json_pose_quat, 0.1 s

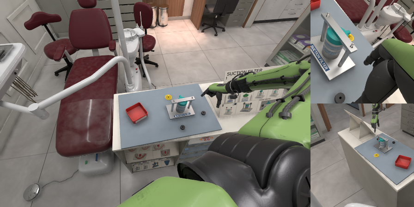R 359 -555 156, -4 7 -100, 99 16 -3, 65, tips 15 -8 124, 15 100 125, 6 44 74, -10 40 66. Base. Camera 112 -38 783, 50 -30 -81, -52 -86 0
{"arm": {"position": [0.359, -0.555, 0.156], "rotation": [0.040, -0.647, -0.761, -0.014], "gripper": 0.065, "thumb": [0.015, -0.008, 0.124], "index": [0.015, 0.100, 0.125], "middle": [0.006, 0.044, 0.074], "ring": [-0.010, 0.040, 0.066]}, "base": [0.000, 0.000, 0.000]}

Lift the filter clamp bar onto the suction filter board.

{"arm": {"position": [0.383, -0.536, 0.162], "rotation": [0.043, -0.679, -0.732, -0.010], "gripper": 0.047, "thumb": [0.015, 0.006, 0.120], "index": [0.015, 0.089, 0.124], "middle": [0.006, 0.043, 0.075]}}
